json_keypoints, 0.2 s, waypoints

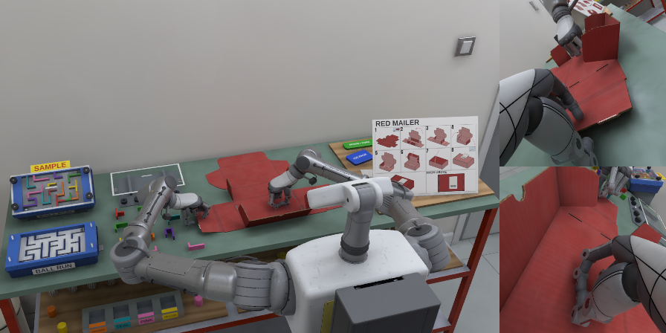R 717 -48 -1, 0 0 -100, 13 99 0, 0, tips 19 45 116, 26 54 115, 7 49 67, -11 46 60. L 698 267 12, 7 -26 -96, -24 93 -26, 16, tips 16 -28 122, 17 -74 124, 7 -46 80, -11 -44 71. Base. Camera -761 494 1274, 79 -23 -57, -27 -96 1
{"right": {"points": [717.5, -48.1, 119.0, 716.1, -58.1, -1.0, 718.7, -38.3, -1.0], "thumb": [19.3, 44.5, 115.8], "index": [26.3, 53.8, 115.4], "middle": [7.1, 48.8, 67.4], "ring": [-11.3, 46.4, 59.9]}, "left": {"points": [689.8, 297.3, 127.9, 693.5, 283.3, 7.4, 702.1, 250.1, 16.8], "thumb": [16.1, -28.4, 121.9], "index": [17.4, -73.9, 123.5], "middle": [6.6, -46.5, 80.1], "ring": [-11.2, -43.6, 70.9]}, "base": [0.0, 0.0, 0.000]}

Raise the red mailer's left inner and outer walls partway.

{"right": {"points": [716.5, -48.1, 105.4, 714.9, -57.6, -14.6, 717.5, -37.8, -14.6], "thumb": [20.3, 51.6, 114.7], "index": [25.5, 50.3, 115.1], "middle": [7.1, 48.0, 68.0], "ring": [-11.3, 45.9, 60.2]}, "left": {"points": [690.2, 297.2, 126.4, 693.5, 283.9, 5.8, 702.4, 250.0, 15.2], "thumb": [15.7, -28.1, 121.9], "index": [17.3, -72.9, 123.3], "middle": [6.6, -46.6, 80.3], "ring": [-10.7, -43.0, 70.9]}}
